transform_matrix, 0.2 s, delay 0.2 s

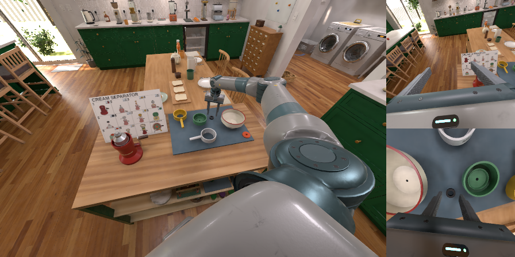R 635 -604 61, 0 0 -100, 79 61 0, 54. L 562 322 616, 85 -23 -47, -28 -96 -3, 128. Base. Head -36 48. Camera 119 -47 721, 54 -39 -75, -59 -81 0
right matrix: -0.609 0.793 -0.001 0.635 0.793 0.609 -0.001 -0.604 0.000 -0.001 -1.000 0.061; gripper: 0.054
left matrix: 0.444 -0.276 0.852 0.562 -0.154 -0.961 -0.231 0.322 0.883 -0.029 -0.469 0.616; gripper: 0.128
base: 0.000 0.000 0.000
head: -0.627 0.839

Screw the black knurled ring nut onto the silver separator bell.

right matrix: -0.608 0.794 -0.001 0.635 0.794 0.608 0.000 -0.602 0.001 -0.001 -1.000 0.032
left matrix: 0.444 -0.276 0.853 0.562 -0.153 -0.961 -0.231 0.322 0.883 -0.028 -0.468 0.616
head: -0.625 0.838
